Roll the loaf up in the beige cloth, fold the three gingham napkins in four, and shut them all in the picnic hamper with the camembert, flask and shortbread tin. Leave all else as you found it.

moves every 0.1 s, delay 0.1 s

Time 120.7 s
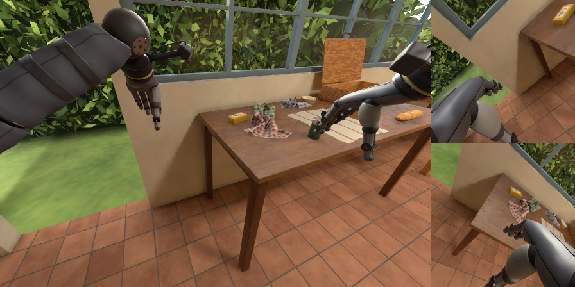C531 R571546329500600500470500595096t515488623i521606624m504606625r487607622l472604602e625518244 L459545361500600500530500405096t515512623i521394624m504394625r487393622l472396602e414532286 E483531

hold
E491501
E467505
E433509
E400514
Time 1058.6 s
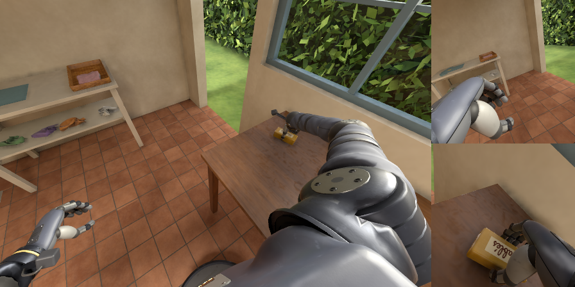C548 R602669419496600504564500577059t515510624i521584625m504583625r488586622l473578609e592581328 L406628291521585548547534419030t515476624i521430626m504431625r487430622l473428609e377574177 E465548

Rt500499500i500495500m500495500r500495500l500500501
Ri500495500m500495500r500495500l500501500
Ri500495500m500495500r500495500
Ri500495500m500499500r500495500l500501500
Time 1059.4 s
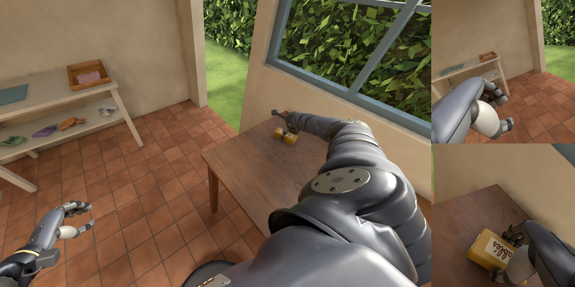C548 R602669419496600504564500577051t516510624i521576625m504576625r488575622l473577609e592581328 L406628291521585548547534419030t515476624i521430626m504431625r487430622l473428609e377574177 E465548

Rt502536492
Rt502536491i500480496m500488497
Rr500494499l500498500
Rt501536491
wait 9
Rt499536491l500498500
hold
hold
R500498500
R500496500
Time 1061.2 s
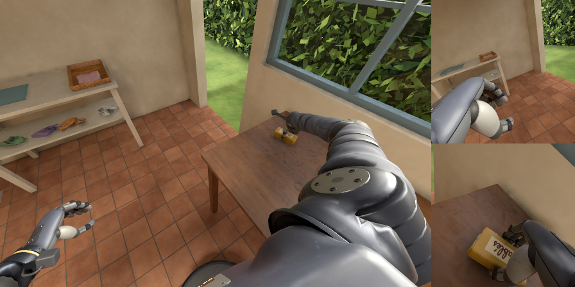C548 R602669419496600503564500577049t516512625i521576626m503576625r487575622l472575609e592581328 L406628291521585548547534419030t515476624i521430626m504431625r487430622l473428609e377574177 E465548

R500492500
R500489499
R500487499
R500484500
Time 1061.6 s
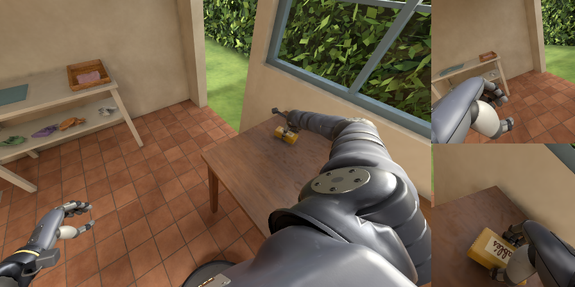C548 R602666419496600504564500576049t516512625i521576626m503576625r487575622l472575609e594579328 L406628291521585548547534419030t515476624i521430626m504431625r487430622l473428609e376574177 E465548

R500482500
R500482500
R500482500
R500483500
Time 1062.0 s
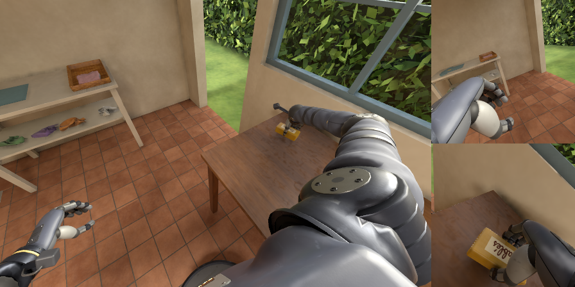C548 R602659419496600504564500577049t516512625i521576626m503576625r487575622l472575609e597574327 L406628291521585548547534419030t515476624i521430626m504431625r487430622l473428609e376574177 E465548

R499489499
hold
R500499500t498536490m501489497r501494499
hold
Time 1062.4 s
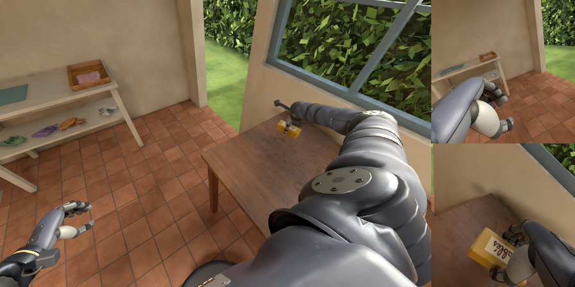C548 R602655419496600504564500577049t515512625i521576626m503576625r487575622l472575609e599572326 L406628291521585548547534419030t515476624i521430626m504431625r487430622l473428609e377574177 E465548

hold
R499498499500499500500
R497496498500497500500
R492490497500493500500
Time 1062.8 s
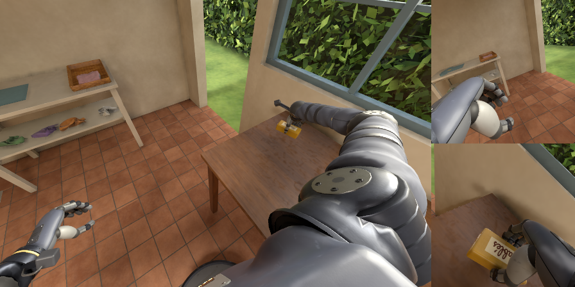C548 R602655419496600503563500577049t514512624i521575626m504576625r488575622l472575609e599572326 L406628291521585548547534419030t515476624i521430626m504431625r487430622l473428609e377574177 E465548

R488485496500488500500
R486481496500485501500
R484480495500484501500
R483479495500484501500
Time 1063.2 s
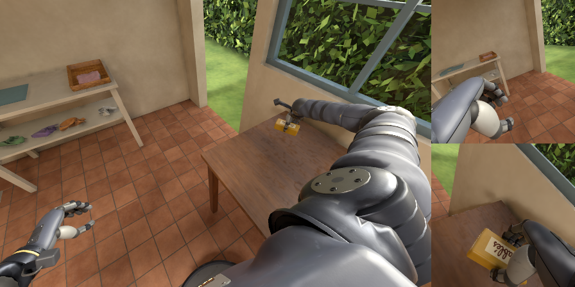C548 R596649417495600503548500587049t513512624i521576626m504576625r488575622l472575609e603567323 L406628291521585548547534419030t515476624i521430626m504431625r487430622l473428609e376574177 E465548

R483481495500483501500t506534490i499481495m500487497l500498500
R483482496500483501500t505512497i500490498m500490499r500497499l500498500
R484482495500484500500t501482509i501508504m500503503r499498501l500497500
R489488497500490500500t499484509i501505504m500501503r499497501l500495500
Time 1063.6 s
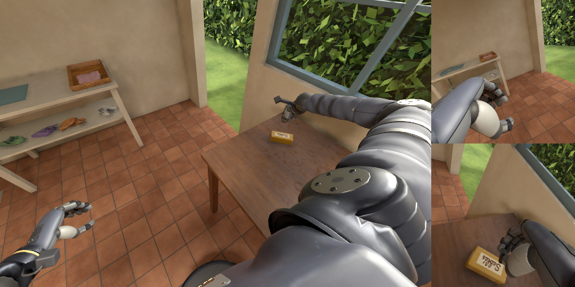C548 R590641416494600502528500596000t516548616i520556622m504561622r488569621l473572609e607560320 L406628291521585548547534419030t515476624i521430626m504431625r487430622l473428609e377574177 E465548

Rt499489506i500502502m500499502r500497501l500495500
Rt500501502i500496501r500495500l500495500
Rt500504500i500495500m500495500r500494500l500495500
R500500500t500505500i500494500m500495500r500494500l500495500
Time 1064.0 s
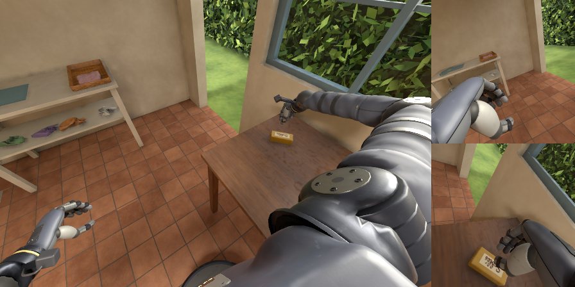C548 R587638415494600501520500598009t515535625i521559626m504560625r487564622l473566609e608558320 L406628291521585548547534419030t515476624i521430626m504431625r487430622l473428609e377574177 E465548

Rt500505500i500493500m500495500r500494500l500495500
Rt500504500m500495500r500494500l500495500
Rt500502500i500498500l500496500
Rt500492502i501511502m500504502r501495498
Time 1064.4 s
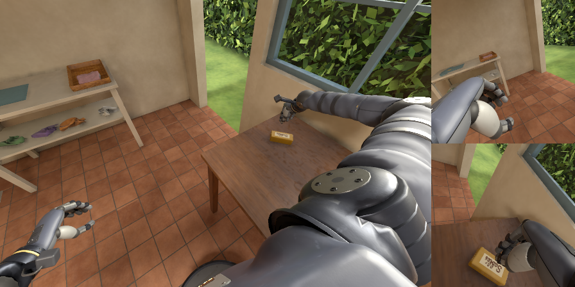C548 R587638415494600501520500598000t515540625i521553626m504554625r487557622l473560609e608558320 L406628291521585548547534419030t515476624i521430626m504431625r487430622l473428609e377574177 E465548

Rt500479503i502527503m500519504r502486486l503491495
Rt500464502i502541501m501539503r503481466l508480480
Rt500459498i501540498m502539500r502488458l507480461
Rt500469495m502532496r501499464l502492460
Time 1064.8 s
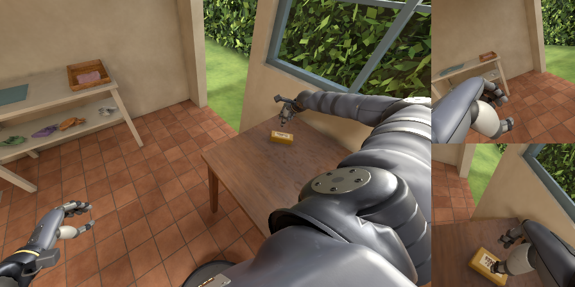C548 R587638415494600501520500598056t515512628i523583629m505582630r490537596l479542595e608558319 L406628291521585548547534419030t515476624i521430626m504431625r487430622l473428609e377574177 E465548

Rt500482496i500514497r499504480l499501473
Rt500493498i501509497m501508497r499503492l499503490
Rm500503499r500500498l500500498
R501502500t500509501i500495500m500494500r500501498l500500499
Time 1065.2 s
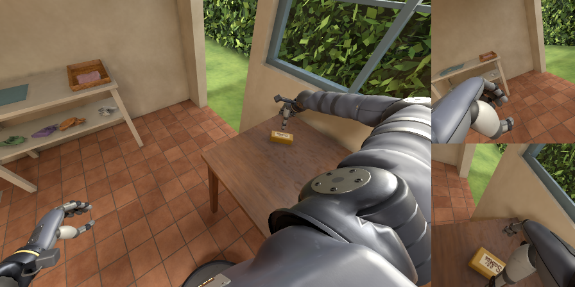C548 R587638415494600501520500598096t515489623i523603625m506605625r490539568l479539561e608558319 L406628291521585548547534419030t515476624i521430626m504431625r487430622l473428609e377574177 E465548

R503506500500500499500t500511501i500492501m500489500
R505511500500501499500t500507501i500492501m500490500r500501499
R507517500500502498500t500503500i500496500
R508521500499503498500t500504500m500499500l501500499
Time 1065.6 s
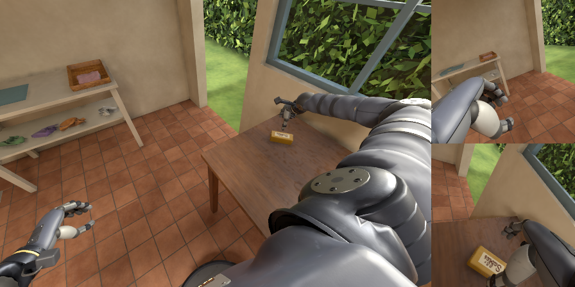C548 R589641415495600501520500598084t515498624i524597625m506596625r490540566l478539560e608559320 L406628291521585548547534419030t515476624i521430626m504431625r487430622l473428609e377574177 E465548

R509522501499503498500t500501500i500499500m500499500
R509521501500503498500
R509522501500503498500
R508520500499502498500
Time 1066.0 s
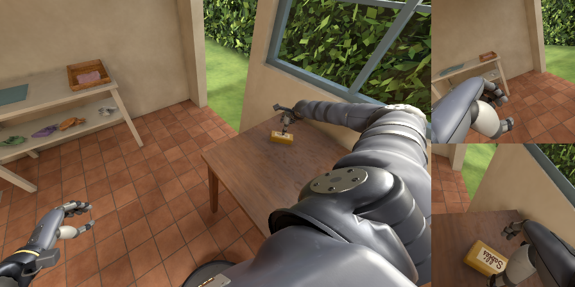C548 R593651415498600501525500597080t515499625i524595625m506594625r490540566l479539559e605564322 L406628291521585548547534419030t515476624i521430626m504431625r487430622l473428609e377574177 E465548

R507516500499502498500
R504510500
R502504500
hold
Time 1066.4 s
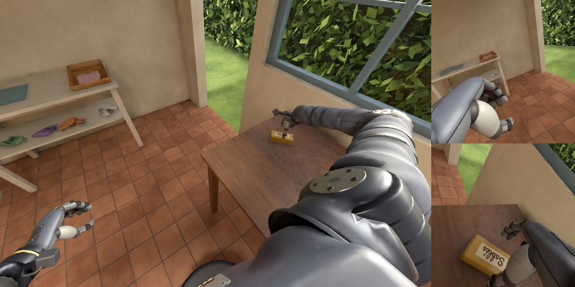C548 R595657415500600499527501596081t515499625i524595625m506594625r490540566l479539559e603569323 L406628291521585548547534419030t515476624i521430626m504431625r487430622l473428609e377574177 E465548

hold
R500502500
R500506501
R500510500
R501511500
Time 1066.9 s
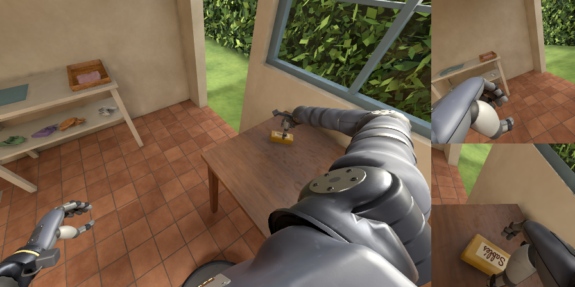C548 R595658416500600500527500596081t515499625i524595625m506594625r490540566l479539559e602570324 L406628291521585548547534419030t515476624i521430626m504431625r487430622l473428609e377574177 E465548

R500512500
R500513500
R500513499
R500513499
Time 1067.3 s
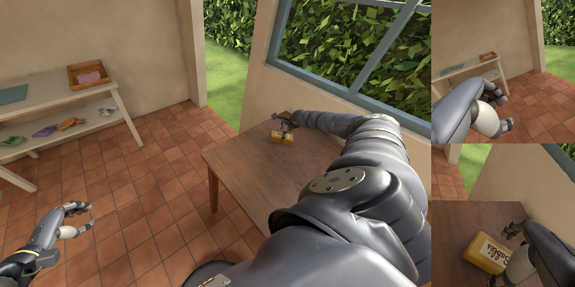C548 R595664416500600500527501596081t515499625i524595625m506594625r490540566l479539559e600573324 L406628291521585548547534419030t515476624i521430626m504431625r487430622l473428609e377574177 E465548

R500512500
R501511500
R500510500
R501507500
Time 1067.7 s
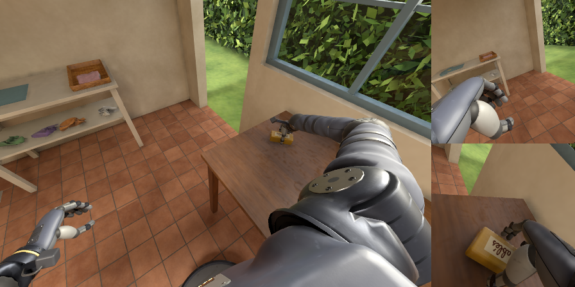C548 R595669415500600499527501596080t515499625i524595625m506594625r490540566l479539559e598577325 L406628291521585548547534419030t515476624i521430626m504431625r487430622l473428609e377574177 E465548

R500504500
hold
hold
hold
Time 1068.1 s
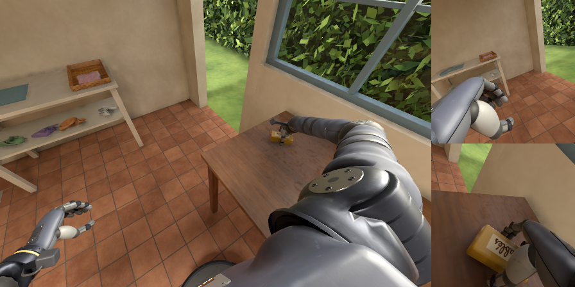C548 R596671415500600500527501596080t515499625i524595625m506594625r490540566l479539559e597578325 L406628291521585548547534419030t515476624i521430626m504431625r487430622l473428609e377574177 E465548

Rt500508500i500492500m500492500
Rt500511500i500488500m500488500
Rt500511500i500489500m500488500
Rt500510500i500489500m500488500
Rt500510500i500488500m500489500
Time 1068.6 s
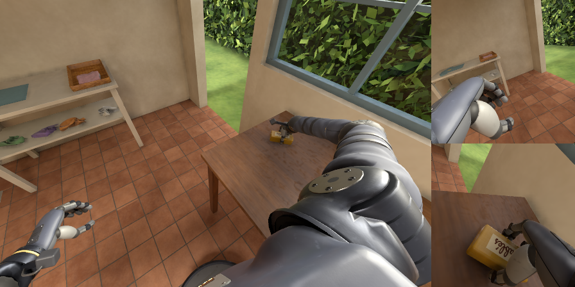C548 R596671415500600500527500596057t515510625i524582626m506582625r490540566l479539559e597578325 L406628291521585548547534419030t515476624i521430626m504431625r487430622l473428609e377574177 E465548

Rt500498500i500495500m500495500
Rt500504499i500499499m500498499
Rt501517498i499495499m500494498r500500497l500501498
Rt502529495i499490498m500490497l500500497
